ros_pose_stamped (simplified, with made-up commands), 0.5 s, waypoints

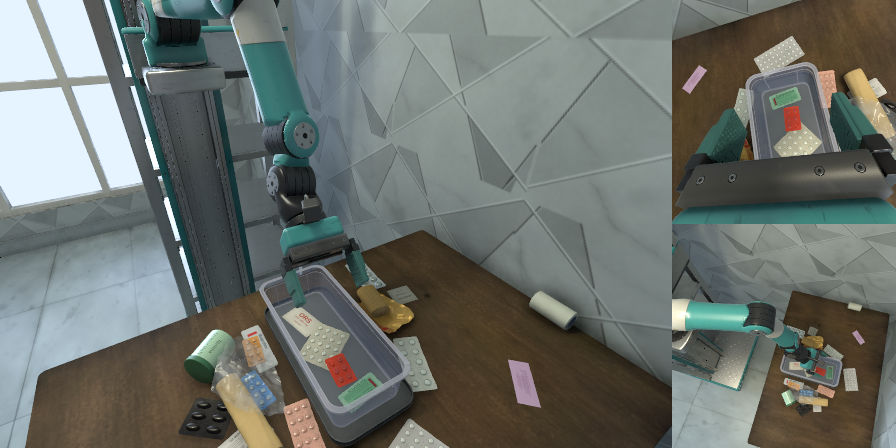R 834 -26 178, 78 -4 -62, -5 -100 0, 94. Camera 1190 -208 529, -75 41 -51, 49 87 -1
pose: {position: {x: 0.8343, y: -0.0258, z: 0.1779}, orientation: {x: 0.900, y: -0.021, z: 0.436, w: 0.010}}
gripper: {position: 0.0939}

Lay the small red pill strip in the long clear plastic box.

finished: true
